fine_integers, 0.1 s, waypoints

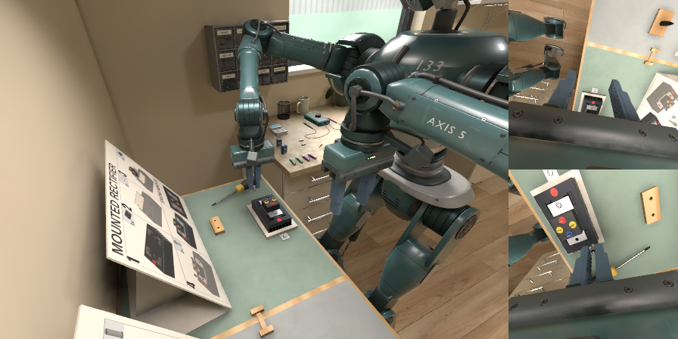R 441 -124 113, 0 0 -100, 99 -14 0, 8. L 361 152 223, 1 0 -100, 100 1 1, 51. Base. Camera 647 416 528, -31 -79 -54, -92 39 -5
44115,-12377,11324,-23653,-20642,5,794,36147,15213,22350,22102,22283,97,5053,0,0,0

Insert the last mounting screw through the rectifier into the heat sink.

41423,-12323,9824,-22349,-22048,7,571,36119,15243,22342,22104,22284,102,5053,21,52,1
